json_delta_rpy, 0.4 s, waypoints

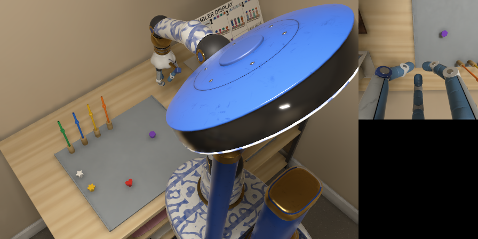R 506 -116 1089, 1 -1 -100, 52 85 0, 20, tips 0 -18 146, 16 9 147, -16 9 147. Base. Camera -295 452 2084, 48 -38 -79, -64 -77 -2

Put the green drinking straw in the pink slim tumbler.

{"arm": {"position": {"x": 35.0, "y": 143.8, "z": 1.6}, "rotation": {"roll": 0.3, "pitch": 0.0, "yaw": 0.1}, "thumb": {"thumb_x": 0.0, "thumb_y": 0.5, "thumb_z": -0.4}, "index": {"index_x": 0.3, "index_y": 0.3, "index_z": -0.7}, "middle": {"middle_x": 0.1, "middle_y": -0.1, "middle_z": 0.0}}}
